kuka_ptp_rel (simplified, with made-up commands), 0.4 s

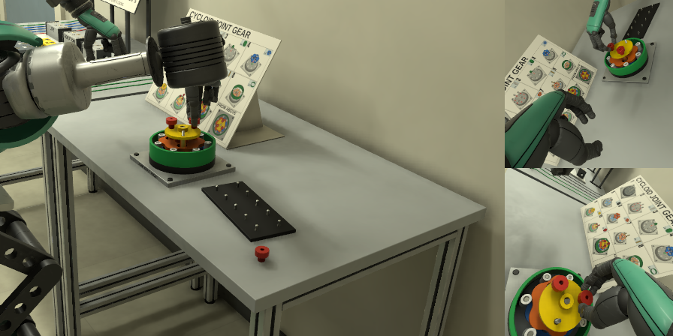R joints 117 38 -112 101 103 -41 1, 520 -20 963, -1 0 -100, 53 85 0, 17, tips 14 31 124, 24 63 125, 6 64 125, -10 41 56, -22 41 51. L joints 122 88 -103 124 101 -62 -7, 431 262 1022, 0 0 -100, -74 67 0, 36, tips 15 -21 125, 24 -72 126, 6 -72 125, -10 -40 66, -21 -39 59. Torso joints 235. Base. Camera -218 -1182 1469, 56 71 -41, 80 -59 7

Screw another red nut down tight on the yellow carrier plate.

R: PTP_REL {A1 1.78, A2 -3.77, A3 0.14, A4 7.16, A5 -28.76, A6 -13.59, A7 56.16}
R: GRIP(2.4)
L: PTP_REL {A1 -0.05, A2 0.05, A3 -0.05, A4 0.13, A5 -0.11, A6 0.06, A7 0.08}
L: GRIP(36.4)
